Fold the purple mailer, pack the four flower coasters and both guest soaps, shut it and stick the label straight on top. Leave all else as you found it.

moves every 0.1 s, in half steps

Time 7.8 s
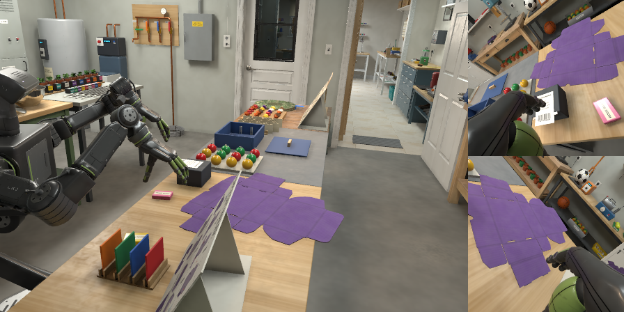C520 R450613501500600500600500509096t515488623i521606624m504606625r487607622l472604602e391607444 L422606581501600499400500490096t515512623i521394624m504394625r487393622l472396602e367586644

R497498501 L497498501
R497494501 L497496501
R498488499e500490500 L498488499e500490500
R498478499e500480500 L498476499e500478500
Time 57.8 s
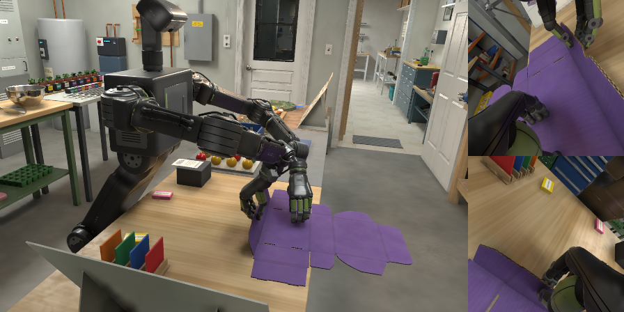C520 R521641494520598496404521520000t516539622i519552624m505552624r487552622l472553609e493560443 L556651519501600499500501600056t515489625i521418625m504417625r488417622l473417611e528583610

R501496503 L494502510i500499500
R498494503 L492476509m500495501
R487492506500504500500 L493470500t499499500
R473494510500508500500i501487494r501496498l499499500 L494480491500496500500t496496500m501502499
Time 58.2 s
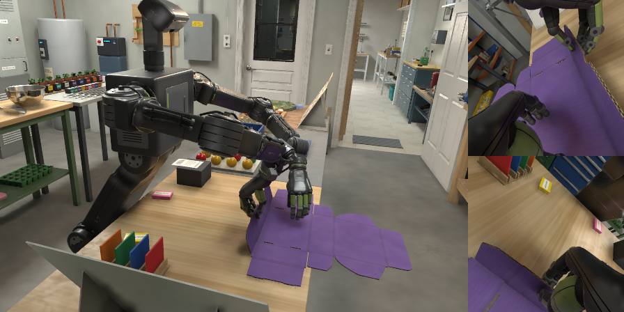C520 R520640495520598495404520522000t516539622i519552624m505552624r487551622l472552609e493560442 L555648520500600500499500600064t519494625i521417625m504412626r488417622l473417611e529582612

R466496510501508498500 L491494492t496495500m500504499
R466498510501508498500 Lm500504499
R479498508500506500500
Ri499487495l501498500
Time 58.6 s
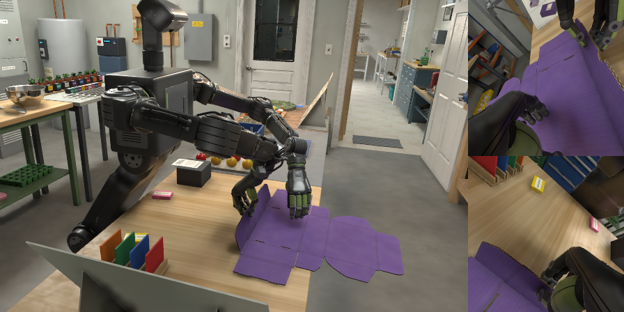C520 R515640497520598494406521526000t516539622i521552624m505552624r487551622l471552609e492560440 L554647519500600500498500600058t515490625i521417625m504416625r488417622l473417611e529581611

R497498501
L498498499
hold
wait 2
R497500498
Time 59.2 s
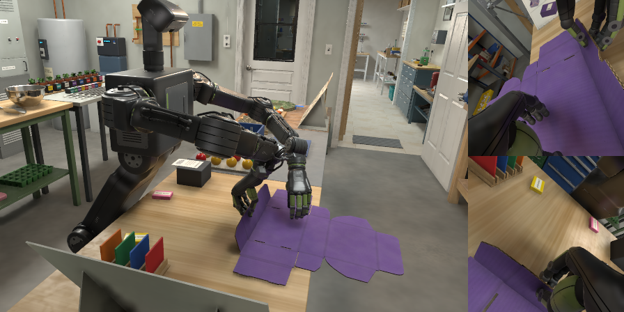C520 R515640497520598494406521526000t517539622i524551625m505551624r487551621l472551610e492560440 L554647519500600500498500600058t515490625i521417625m504417625r488417622l473417611e529581611

hold
R497498498t500520491i496488494m500496498r501498499l501500499
hold
hold
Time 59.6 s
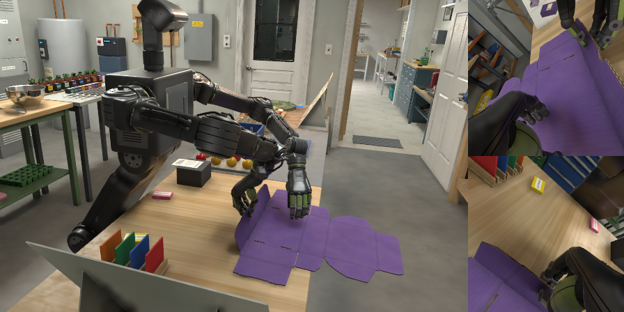C520 R515640497520598494406521526000t517539622i521552625m505552624r488551621l472552609e491560440 L554647519500600500498500600058t515490625i521417625m504417625r488417622l473417611e529581611

Rt501524489i498484492m500495498l501498499 L498512496500502500500
Rt502529485i498481490m500493497r500497498 L497528493
R498502499t502530484l501499499 L495534492500504500500
R498506499t502525488i498484492r500497499l501499500 L495530492
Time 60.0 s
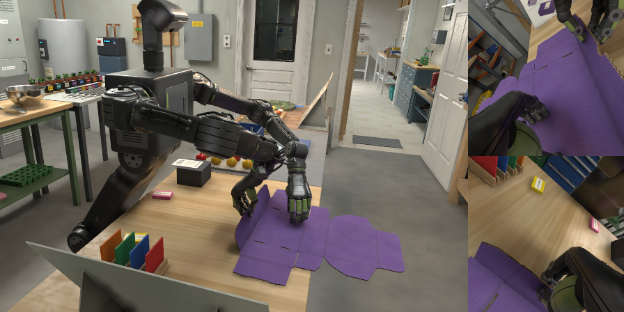C520 R515640497520598494406521526000t516539622i522551625m505551624r488551621l472551609e491560440 L554651518500600500499500600058t516491625i521418625m504417625r488417622l473417611e528584609

Rt500509497i499494498m500498499r500499500l501500500 L495528497
Rt500499500i499501500m500501500r500501500l500501500 Lt498495500
Rt500497500i500503500m500504500r500503500 Lt499494500i500499501m500499501l499497498
Rt500495500i500505500m500505500r501505500l500504500 Lt499488499i500502500m500501500l499497498
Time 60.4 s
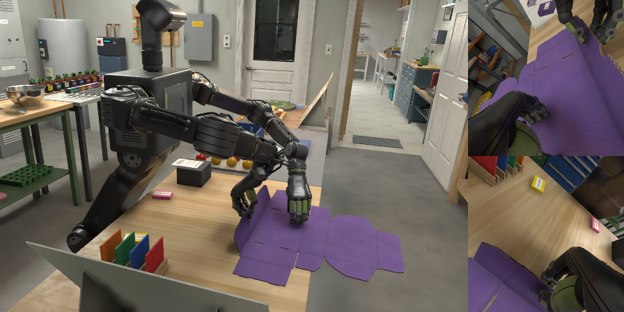C520 R514641497520598494406521526001t517537623i521553625m504553625r487552621l473553609e491561440 L554651517500600499500501600059t516495624i521421625m504419625r488417622l473417611e529584608

Rt499487501i500514500m500514500r501511500l500518500 Lt500482499i500505500m500502500l499497498
Rt499489501i499514500r501509499l500516500 Lt499482499i500504500l499497498
Rt499494501i499509500r500509500l500511500 Lt499486500i500502500m500500501l499497498
Rm500503501r499507500l500504500 Lt499490500i500500501l499497498
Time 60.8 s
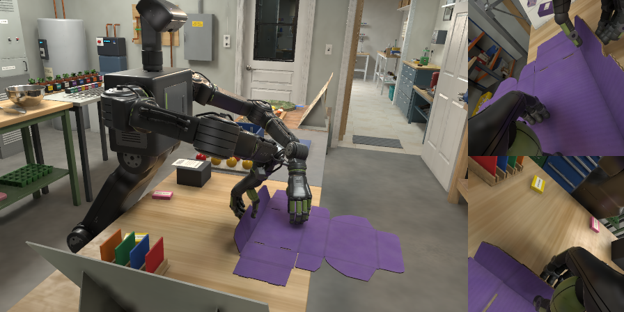C520 R514641497520598494406521526026t516526624i521567625m504566625r488563621l473568609e491560440 L554651516500600499500501600055t516491624i521422625m504421625r488417622l473418611e529584608

Rr499505501 Lt499493500i500499500m500498500l499497498
R498494499t500494500i500506500m500506500r499508500l500507500 Lt499494500i500498500l499497498
R496466500502502501500t500490501i500510501m500510500r500510500l500510500 Lt499496500l499496498
R491438499503508502500t500494500i500506500m500506500r500506500l500505500e490462482 Li500498501m500498501l499496498
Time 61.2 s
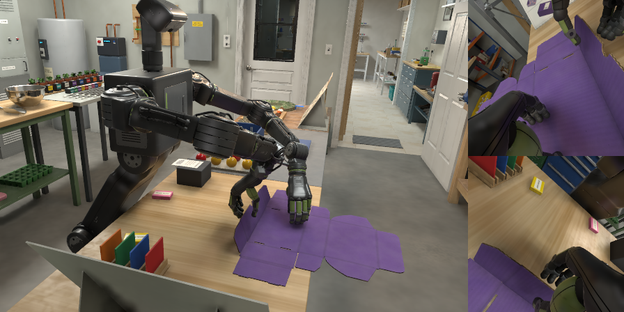C520 R514640497520598494406521526031t515524624i521570625m504570625r487570621l473573609e491559439 L554652516500600500500500600055t516490624i521421625m504420624r488417622l473418611e529584608

R489440491512524507500t500490500i500510500m500510500r500510500l500508500 Lt499497500i500497501l499496498
R490458482521544512500t500496500i500504500m500504500r500504500l500504500 Lt499498500l499497498
R489474472531566519500t500489500i500510500m500510500r500510500l500509500 Ll499497498
R488482465538582523500t500496500i500504500m500504500r500504500l500504500e410528413 Ll499497498
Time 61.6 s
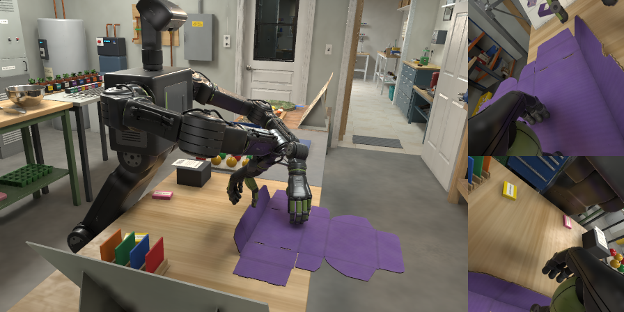C520 R512628494511599504418507557052t515514624i521581626m504580625r487581621l473583609e482558428 L555651516500600499500501600055t516490624i521421625m504420625r488417622l473418611e528584608

R488488462539582524500t500489500i500510500m500510500r500510500l500507499e401528419 Ll499496498
R486490466538578523500t500496500i500504500m500504500r500504500e400530433 Ll499496498
R486492468536576522500t500489500i500510500m500510500r500510500l500507498e397528442 Lt499498500m500497500l499496498
R486492468536576522500t500495500i500505500m500505500r500505500l500503500e392524451 Ll499497498
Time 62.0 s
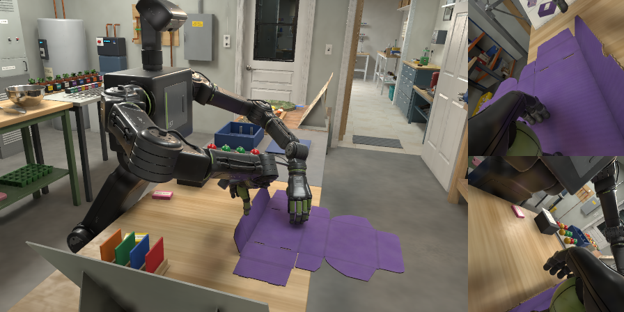C520 R509626488504597526459478589068t515506624i521588626m504588625r487588622l473589609e460564413 L555651516500600499500501600055t516491624i521422625m504421625r488417622l473418611e528584608

R486492468537574520500t500489500i500510500m500510500r500510500l500507498 Ll499497498
R486492468537576520500t500494500i500505500m500506500r500506500 Lm500498501l499497498
R484494469536576522500t500491499i500506500m500510500r500509500l500510495e379528480 Ll499496498
R484494472533570520500i500506499r500506500e386528492 L493526508503502499500l499496498
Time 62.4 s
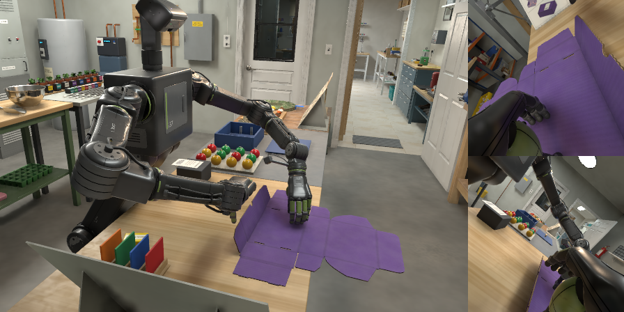C520 R506624482511587548517451586088t515495625i521598626m504598626r487599622l473596606e434569406 L554652516500600499500501600056t516492624i521422625m504419625r488417622l473418611e528584608

R490496482519542511500e429512497
R498498496507514504500e475502499 Ll499496498
Rt500499500 Ll499496498
Rl500499501 Ll499497498
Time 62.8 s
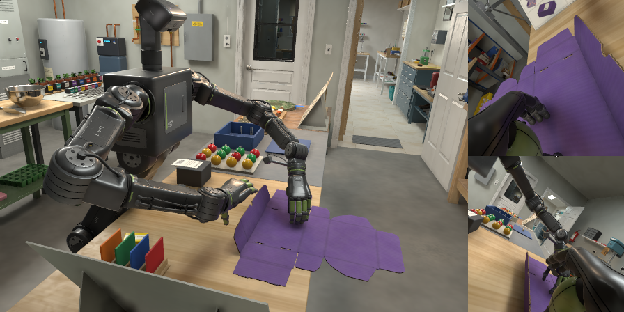C520 R504623479518582554542443571096t515490624i521604625m504604626r487604622l472603603e425570406 L554651516501600499500501600056t516492624i521422625m504419625r488417622l473418611e528584608

R502500501 Ll499497498
Rl500499500
R502516504
R506544509e509534508
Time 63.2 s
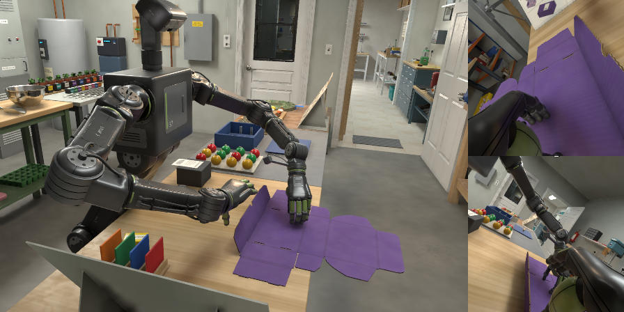C520 R504625479518582555542443571096t515490624i521604625m504604626r487604622l473600604e426571406 L554651516501600499500501600056t516492624i521422625m504419625r488417622l473418611e528584608

R509566512500502500500e511552513
R509572512e509558517
R517556503l499504498e511550516
R532526489e515536514
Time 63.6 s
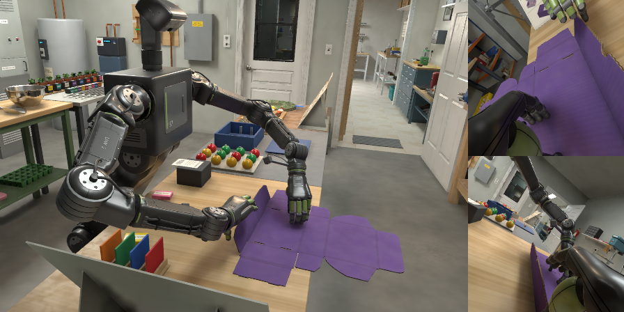C520 R506637481518582555542443571096t515490624i521604625m504604626r487604622l473599605e428583409 L554651516501600499500501600056t516492624i521422625m504419625r488417622l473418611e528584608

R549502481e522530513
R560488482e531526514
R567486494
R571486510
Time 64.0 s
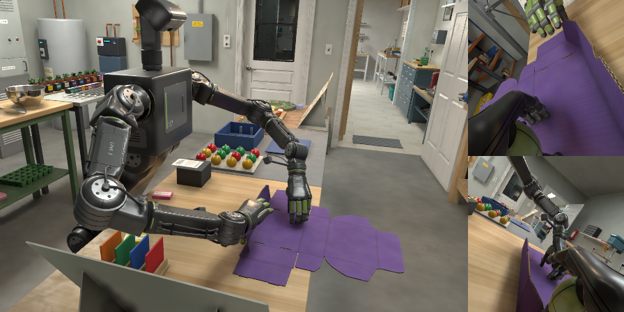C520 R519637478518582555542443571096t516490624i521604625m504604626r487604622l472603603e435589412 L554651516501600499500501600056t516492624i521422625m504419625r488417622l473418611e528584608

R565492528
R556498543
R543502556t498501500
R525504567t498502500e540512519
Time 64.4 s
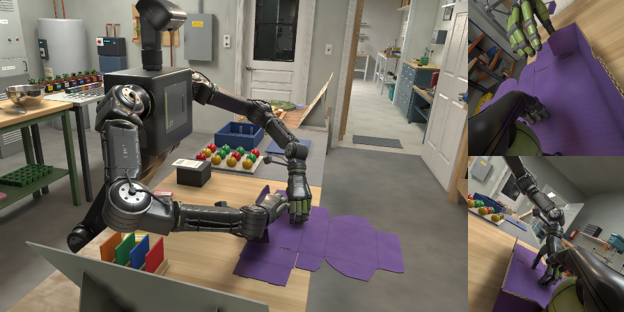C520 R531637486518582555542443571096t516489623i521604625m504604626r487604622l472603603e447593417 L554651516501600499500501600056t516492624i521422625m504419625r488417622l473418611e528584608

R507508570e527508514
R490512567
R476514558t500502501
R468516546
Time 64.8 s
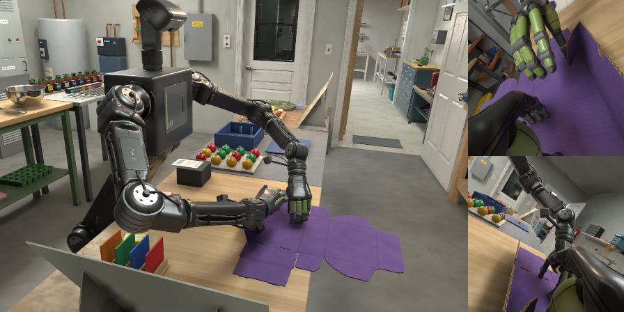C520 R530639500518582554542444571096t514490623i521604625m504604626r487604622l472603603e451595420 L554651516501600499500501600056t516492624i521422625m504419625r488417622l473418611e528584608

R480496518t501502501
R507462481
R520432459
R515418453t502500500e494448471
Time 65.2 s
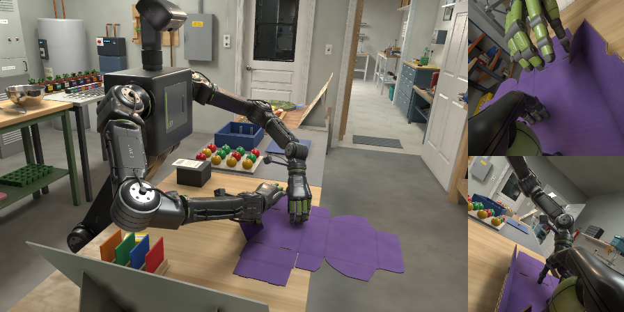C520 R529635500519582554542443571096t514491624i521604625m504604626r487604622l472603603e450591417 L554651516501600499500501600056t516491624i521422625m504418625r488417622l473418611e528584608

R509426442t501499500e489450472
R513448424e483464478
R518470408
R521482400
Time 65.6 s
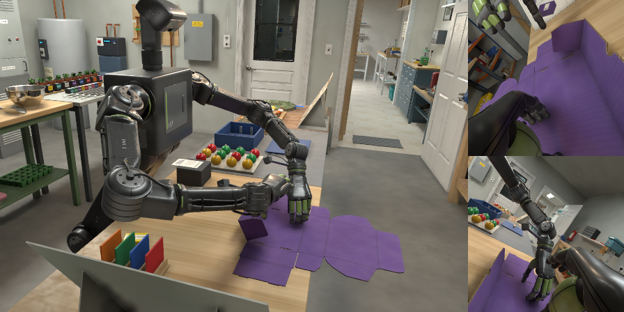C520 R532621485519582554542443571096t515490624i521604625m504604626r487604622l472603603e447583412 L554651516501600499500501600056t516491624i521422625m504418625r488417622l473418611e528584608

R533494407501506503500
R556510422503520507500
R573522437504528509500
R577524442505530510500
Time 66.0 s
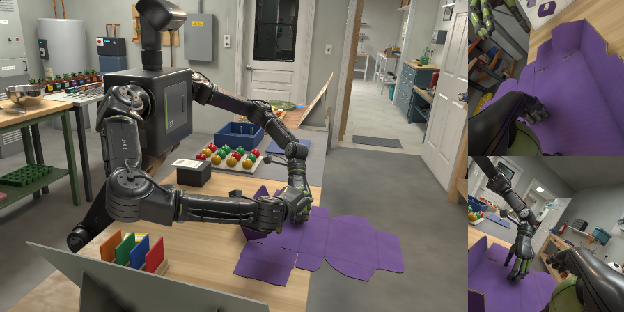C520 R541621466521581554550443565096t515490624i521604625m504604626r487604622l472603603e450585414 L554651516501600499500501600056t516492624i521422625m504419625r488417622l473418611e528584608

R577524442505530510500
R576522441505530508500e542526530
R574524444505530508500
R566530449504528509500
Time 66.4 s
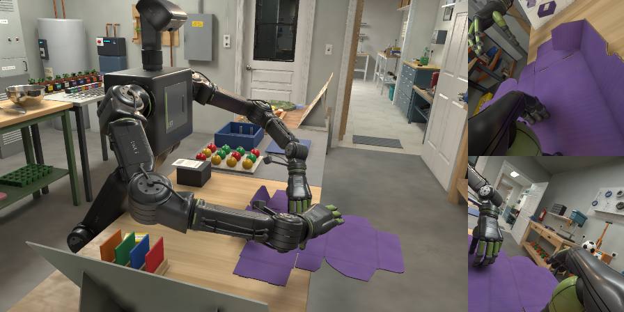C520 R560627452528580553569445548096t515490624i521604625m504604626r487604622l472603603e459589420 L554651516501600499500501600056t516492624i521422625m504419625r488417622l473418611e528584608

R554538460501522505500
R537552478501514503500
R521564492499508502500
R511572502
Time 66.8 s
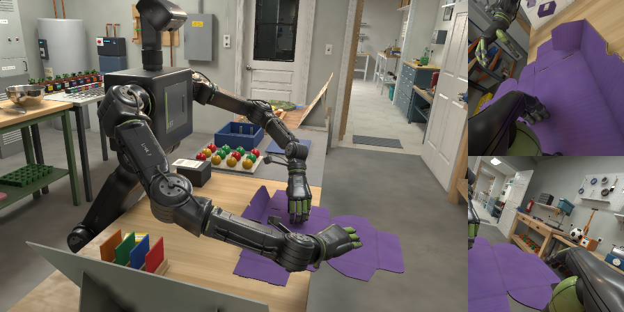C520 R568638446531581551576447539096t515490624i521604625m504604626r487604622l472603603e468593428 L554651516501600499500501600056t516492624i521422625m504419625r488417622l473418611e528584608

R505570510
R506560518
R510536527
R514512539
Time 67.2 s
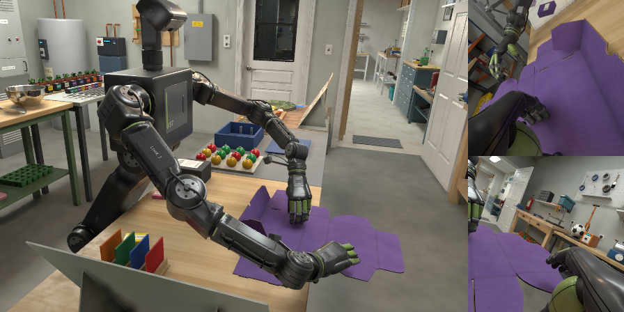C520 R570651449531581550576447538096t515490624i521604625m504604626r487604622l472603603e474597437 L554651516501600499500501600056t516492624i521422625m504419625r488417622l473418611e528584608

R507484542
R494456536
R479440534497494498500t502500500
R468442546490484497500t506500501
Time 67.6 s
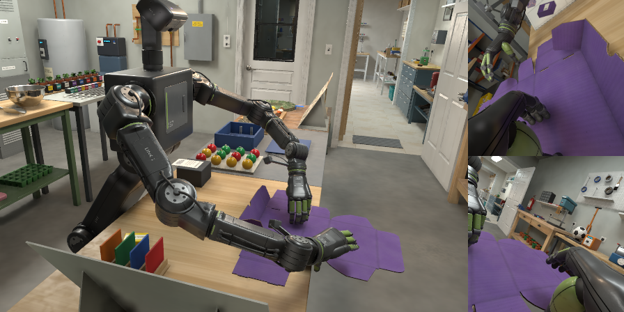C520 R569643456531582549575447541096t508490623i521604625m504604626r487604622l472603603e467597431 L554652516500600499501501600056t516492624i521423625m504419625r488417622l473418611e528584608

R468450558489478496500t510500501
R477456568486476496500t512500501
R488468577484474495500t514499501
R495484581484472495500t515499501
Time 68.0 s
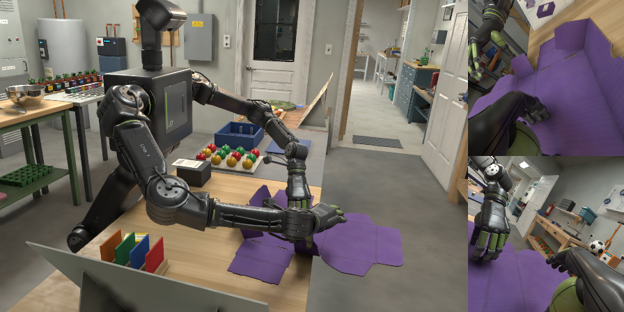C520 R564634469525586544564451559096t515490624i521604625m504604626r487604622l472603603e466593427 L554652516500600499501501600056t514493624i522424625m505419625r488417622l473418611e528584608

R506496576487474494500t507500500e539488521
R513512571489476496500
R518530562490480497500t501501500
R521542550494488499500t499501501
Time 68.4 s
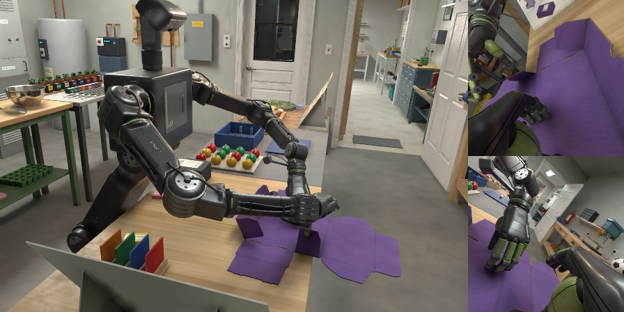C520 R567637484521589540550455574096t522488623i521604625m504604626r487604622l472603603e475592434 L554652516500600499501501600056t514493624i522423625m505419625r488417622l473418611e528584608

R516550535t498502501
R510548522t497502501
R502514501t495503501
R491462476503500499500t495504501
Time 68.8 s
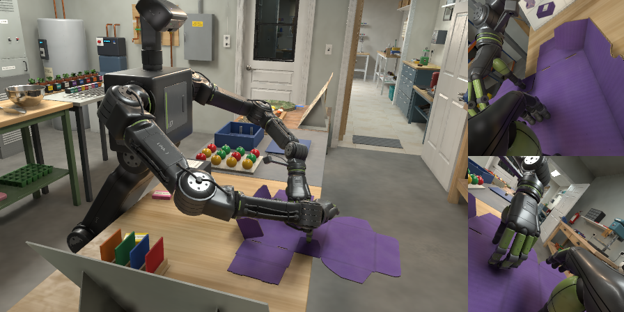C520 R569644490520590540548456576096t520487623i521604625m504604626r487604622l472603603e479595440 L554652516500600499501501600056t514493624i522423625m505419625r488417622l473418611e528584608

R484428453512500500500t495503501
R477418437520502502500e468474448
R466432433520502502500t499500500i500499501m500499500l500499500
R456448434518500501500
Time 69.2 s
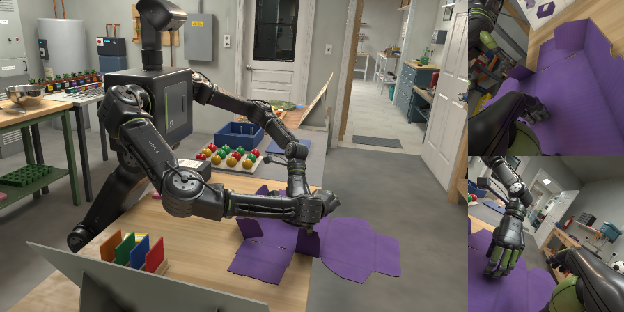C520 R564629477520585549550449570096t515492624i521604625m504604626r487604622l472602603e472591430 L554652516500600499501501600056t514493624i522423625m505419625r488417622l473418611e528584608

R442472437513498501500t500503501i500496501r500497500l500498501
R430492439507496500500t500515503i500491502m500497500
R420510442503496499500t500504500i500499500m500495500r500496500l499499501e428498457
R416516445501496498500r500496500
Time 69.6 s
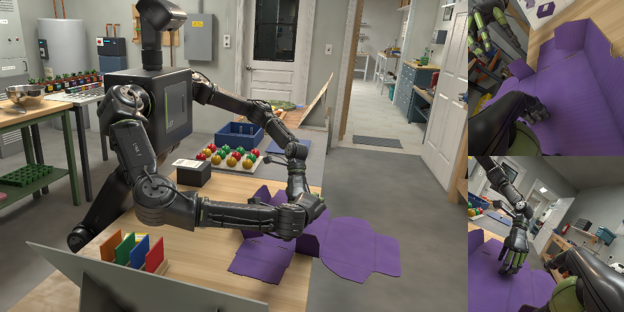C520 R549626464519582554548444568081t515501626i521593628m504601625r487601622l473598606e458591420 L554652516500600499501501600056t514493624i522423625m505419625r488417622l473418611e528584608

R415518444498496499500t500496498i500501498m500495500r500496500l500497501
R414518446498496499500t500501499m500495500r500495500l500498501
R415518447501496498500t500504500i500497498m500495500r500495500
R415518447501496498500t500505500i500501499m500495500r500495500l500497501
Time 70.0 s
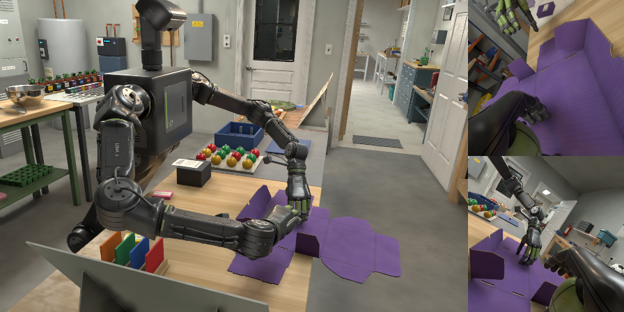C520 R532629454519582554546444569081t515499624i521593626m504595625r487596622l472596607e441590414 L554652516500600499501501600056t514493624i522423625m505419625r488417622l473418611e528584608

R416518445498496499500t500504500i500498500m500495500r500495500e436478478
R416518445498494499500t500504500i500496500m500495500r500495500e441474481
R436514459t500503500i500496500r500497500l500497501
R470506480i500497500
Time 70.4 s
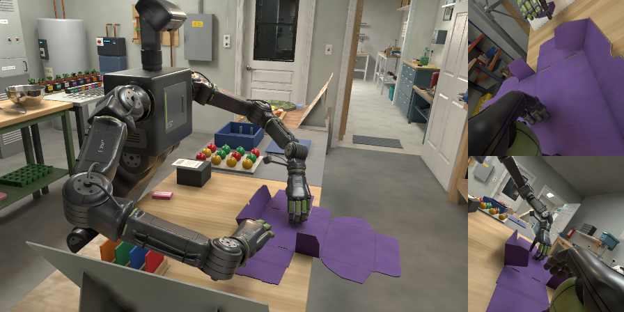C520 R513634441519582554543444571070t515504625i521589626m504589625r487589622l473592608e428585410 L554652516501600499501501600056t514493624i521423625m505419625r488417622l473418611e528585608

Rt500508500m500498500l500498501
R503500502t500501500m499500500
Rt500507500i500497500m500498500
R503500502500500500500t500497500i501500500m500501500
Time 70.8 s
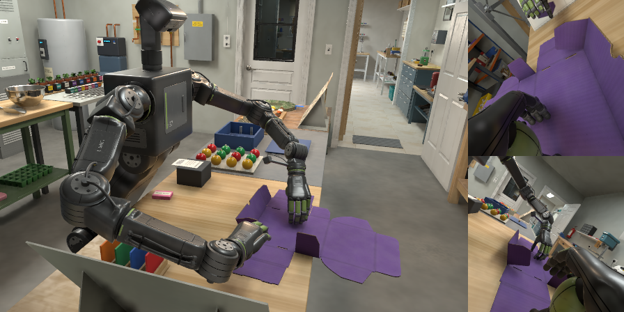C520 R512634440519582554543444571063t515509625i521587626m504587625r487589622l473591609e427585410 L554652516500600499501501600056t514493624i521423625m505419625r488417622l473418611e528584608

R501502503t500499500i500502500m500499500r500499500l500499500 L501520505502498501500
R494510506501500494500t500497500i500500499 L512494500500492500500
R487518506501502487500i500501500m500500499r500498500l500498500e480518506 L528468489497484498500
R481522507500502484500t500506500i500497500m500498500e472526511 L555458468490470494500i500497500l500497499
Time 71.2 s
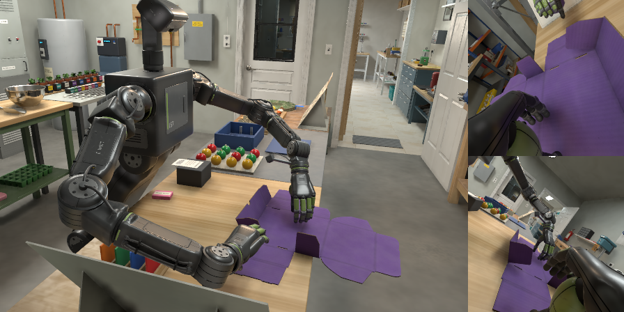C520 R511637441524580555539440570066t515507625i521588625m504587625r487588622l473589609e425587411 L559648514501600497492503600056t515490624i521418626m504417626r488417622l473418611e529583608

R478520513500502484500t500499500i500499500m500499500r500498500e474526512 L573466453485458493500l499496498
R478520513502502485500t500509500i500494500m500497500r500498500e477528514 L580478448484452492500
R480522509501502487500t500499500i500497500m500498500r500498500l500498500e478530517 L585482448482450491500
R480524509499502486500t500506500i500497500r500498500e480532518 L586482447480452490500
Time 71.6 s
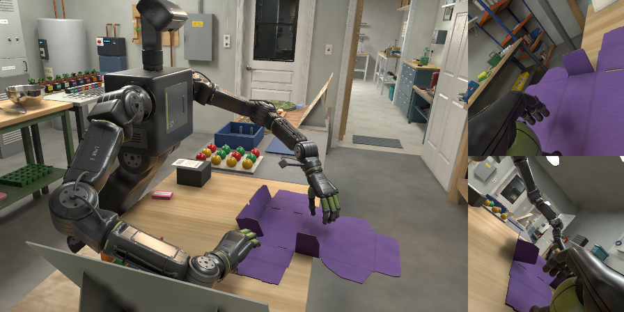C520 R507642443534577555534436569057t515512625i521584626m504584625r487585622l473587609e419593414 L577643502509599486459516590057t515489624i521417625m504417626r488417622l473418611e531583599

R482522510500500484500t500498500i500500499r500498500l500498500e480532521 L585482448482452491500
R481522512502500485500i500499500m500499500e481534524 L578488452484456492500
R482520510501502487500e481534524 L565496458486462492500
R489512507501502491500 L539522474490474494500
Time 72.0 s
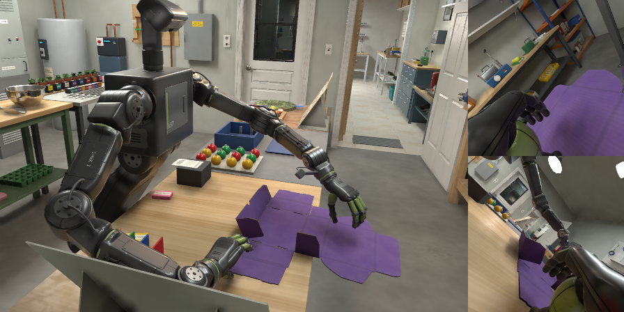C520 R504646444541573555528432568057t515511625i521583625m504584625r488584622l473586609e414600418 L591642492517596480438527573057t515489624i521417625m504417626r488417622l473418611e530587585

R495502504 L517542491
L503538502499496497500
L501520503
L499512502
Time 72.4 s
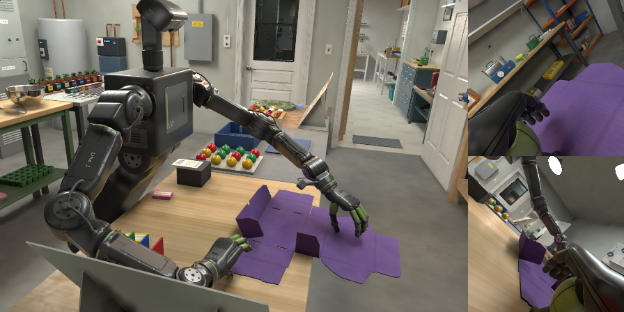C520 R504647445543572555527432568057t515512625i521583625m504583625r488584622l473586609e414600419 L594649491520596479434529569057t515489624i521417625m504417626r488417622l473418611e528591580

Rt500498499 L499510502
L497510501
L498510503t500500501
Rt501498500
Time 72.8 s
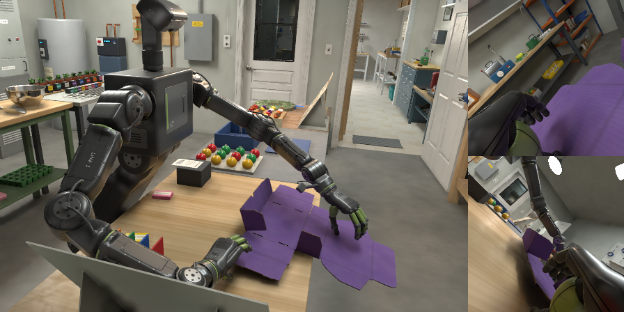C520 R504647445543572555527432568057t515511624i521583625m504583625r488584622l473586609e414600419 L594652491520596479434529569056t515489624i521417625m504417626r488417622l473418611e527592579

hold
L499498502
hold
hold
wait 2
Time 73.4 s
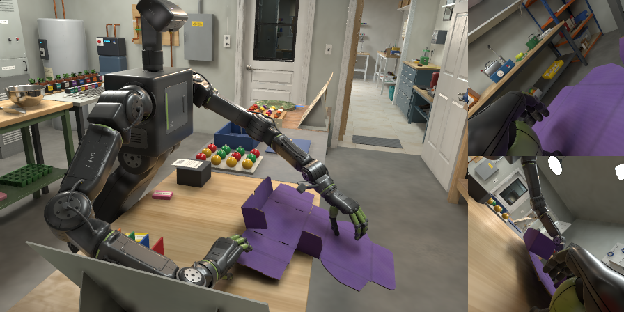C520 R504647445543572555527432568057t515511624i521583625m504583625r488584622l473586609e414600419 L594652491520596479434529569057t515489625i521417625m504417626r488417622l473418611e527592579

R500498504 Lt500500499
R499498506t501498501 L498498503
Lt500501499
L498498503t500501500
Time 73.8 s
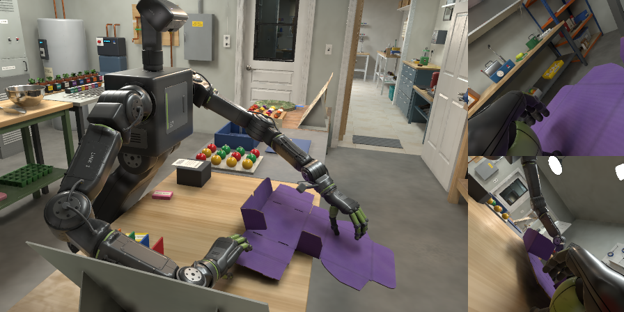C520 R504647445543572555527432568058t515511625i521583625m504583625r488584622l473586609e414600419 L594652491520596479434529569056t515489624i521417625m504417626r488417622l473418611e527592579

hold
hold
R505500522
R514500539
